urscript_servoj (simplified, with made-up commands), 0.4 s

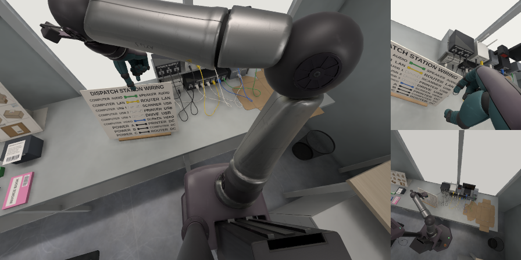R joints 10 17 77 85 135 -84 -104, 392 302 421, -13 1 -99, 98 -15 -13, 21, tips 15 22 125, 15 73 125, 7 43 74, -10 40 66, -22 39 60. Torso joints 682. Base. Head -6 61. Camera 7 147 750, 48 -5 -87, -11 -99 0
servoj([0.1821, 0.2964, 1.3471, 1.4759, 2.3546, -1.4661, -1.8231])
rq_move(198)
set_thumb([0.015, 0.022, 0.125])
set_index([0.015, 0.073, 0.125])
set_middle([0.007, 0.043, 0.074])
set_ring([-0.010, 0.040, 0.066])
set_little([-0.022, 0.039, 0.060])
set_torso([0.682])
set_base([0.000, 0.000, 0.0000])
set_head([-0.1110, 1.0609])

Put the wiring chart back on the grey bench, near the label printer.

servoj([0.4252, 0.0567, 1.4159, 1.5662, 2.5592, -1.3749, -1.8928])
set_index([0.015, 0.072, 0.125])
set_middle([0.007, 0.043, 0.073])
set_little([-0.021, 0.039, 0.060])
set_base([0.000, 0.000, 0.0001])
